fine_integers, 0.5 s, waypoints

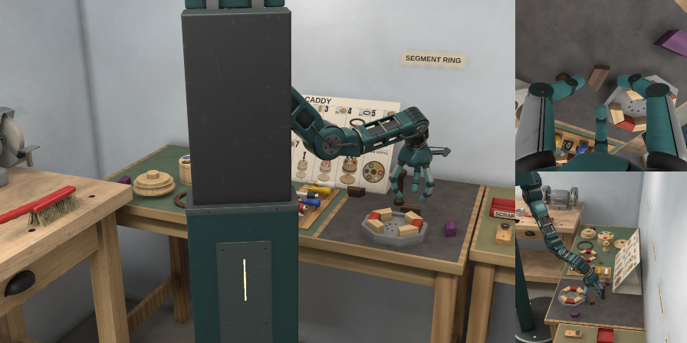R 290 -502 72, 0 0 -100, -89 46 0, 58, tips 0 -38 153, 32 18 153, -32 19 153. Base. Camera -1321 22 760, 94 -4 -35, -6 -100 -2
28961,-50205,7193,-16279,26863,-2,5803,0,-3759,15272,3199,1847,15285,-3240,1871,15282,0,0,0

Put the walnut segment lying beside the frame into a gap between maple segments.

29103,-50305,4443,-16908,26472,0,5222,0,-3409,15222,2849,1647,15235,-2890,1671,15232,11,0,-1
